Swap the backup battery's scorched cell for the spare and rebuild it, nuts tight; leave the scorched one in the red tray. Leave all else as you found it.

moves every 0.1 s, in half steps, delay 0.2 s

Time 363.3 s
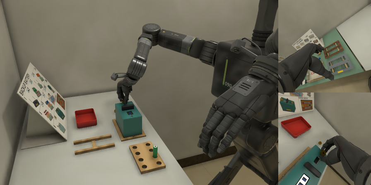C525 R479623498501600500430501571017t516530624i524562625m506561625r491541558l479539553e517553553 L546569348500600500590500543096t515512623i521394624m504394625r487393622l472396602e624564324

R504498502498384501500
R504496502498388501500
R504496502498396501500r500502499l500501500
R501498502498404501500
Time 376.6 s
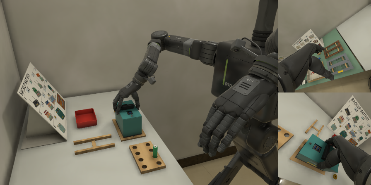C525 R485625482500600500406500467084t515500625i521600626m504599625r487599622l472598605e527563566 L546569348500600500590500543096t515512623i521394624m504394625r487393622l472396602e624564324

R500420500
R501420502
R501416502e503476500
R494422516e511482509
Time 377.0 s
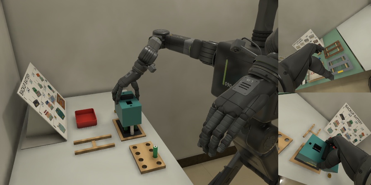C525 R485610482500600500406500467085t516500625i521601626m504599625r488599622l472597606e528560567 L546569348500600500590500543096t515512623i521394624m504394625r487393622l472396602e624564324

R483436546e530498525
R473458577
R468476598
R466492604
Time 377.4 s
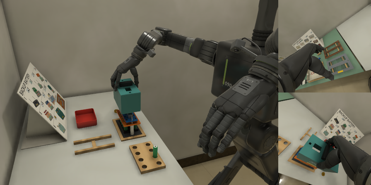C525 R482596488500600500406500467085t516500625i521601626m503599625r488599622l472597606e534559572 L546569348500600500590500543096t515512623i521394624m504394625r487393622l472396602e624564324

R465498607
R464498606
R462498607
R463500604e538522515
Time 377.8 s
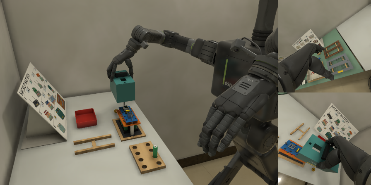C525 R475595509500600500406500467085t516500625i521601626m503599625r488599622l472597606e546565579 L546569349500600500590500543096t515512623i521394624m504394625r487393622l472396602e624564324

R464500603t499529499m501492501r500495501e530520511
R465508600e523518508
R467526596e519512506
R472552585e519512506
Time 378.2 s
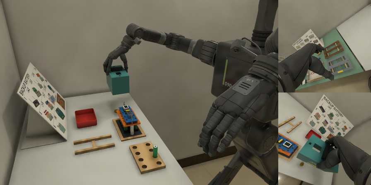C525 R467595531500600499406500467085t515500625i521601626m504599626r487599622l472597606e552569582 L546569348500600500590500543096t515512623i521394624m504394625r487393622l472396602e624564324

R477574565e519508506
R485592542e515508504
R492596520e512506504
R499590506
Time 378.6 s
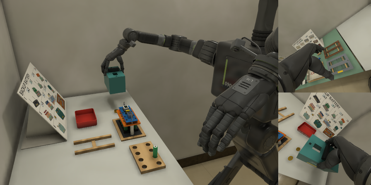C525 R462608547500600500406500467085t515500625i521601626m504599626r487599622l472597606e556571583 L546569349500600500590500543096t515512623i521394624m504394625r487393622l472396602e624564324

R503580500
R502560496
R500540497
R500522497
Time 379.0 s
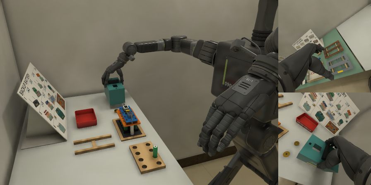C525 R461626549500600500406500467085t515500625i521601626m504599626r487599622l472597606e557571583 L546569349500600500590500543096t515512623i521394624m504394625r487393622l472396602e624564324

R500508497
hold
hold
hold
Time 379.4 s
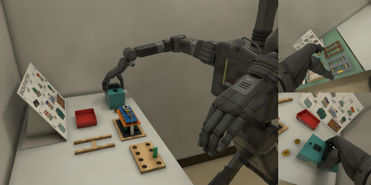C525 R461630549500600500406499467085t515500625i521601626m504599626r487599622l472597606e556571583 L546569349500600500590500543096t515512623i521394624m504394625r487393622l472396602e624564324

R500502497t500516501i500491502m500496500r500498500
Rt500501500i500499500m500499500r500499500
Rt500499500i500501500m500501500r500501500l500501500
Rt500499500i500502499m500502500r500502500l500502499
Rt500499500m500502500r500503500
Rt500499500m500503500r500503500l500503498
